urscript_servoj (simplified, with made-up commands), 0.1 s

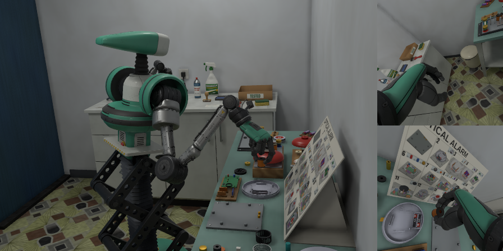R joints -15 28 71 133 26 -109 26, 205 -597 150, -2 -1 -100, 37 -93 0, 20, tips 14 30 124, 24 65 125, 6 66 125, -11 43 56, -22 42 51. L joints 15 49 23 127 57 -100 11, 431 365 192, 0 1 -100, -100 9 0, 30, tips 15 -24 125, 24 -69 126, 6 -69 125, -10 -41 66, -21 -39 59. Torso joints 237. Base. Camera -628 -1562 648, 48 83 -28, 86 -51 -7
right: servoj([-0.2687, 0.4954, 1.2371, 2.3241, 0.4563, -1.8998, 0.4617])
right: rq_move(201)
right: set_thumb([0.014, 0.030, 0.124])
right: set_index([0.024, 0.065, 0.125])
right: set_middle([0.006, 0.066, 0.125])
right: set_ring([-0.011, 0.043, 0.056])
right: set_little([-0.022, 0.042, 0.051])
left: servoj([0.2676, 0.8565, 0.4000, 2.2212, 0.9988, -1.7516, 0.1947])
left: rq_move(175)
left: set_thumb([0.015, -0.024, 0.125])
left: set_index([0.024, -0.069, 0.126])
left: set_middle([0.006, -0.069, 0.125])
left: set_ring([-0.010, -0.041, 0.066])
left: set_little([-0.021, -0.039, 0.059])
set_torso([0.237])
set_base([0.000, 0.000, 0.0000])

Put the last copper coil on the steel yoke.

right: servoj([-0.2262, 0.5342, 1.1248, 2.3476, 0.5405, -1.8807, 0.4224])
right: rq_move(240)
right: set_thumb([0.015, 0.043, 0.120])
right: set_index([0.024, 0.062, 0.124])
right: set_middle([0.006, 0.058, 0.122])
right: set_ring([-0.011, 0.043, 0.055])
left: set_middle([0.006, -0.069, 0.126])
left: set_ring([-0.010, -0.041, 0.065])
set_base([0.000, 0.000, 0.0001])
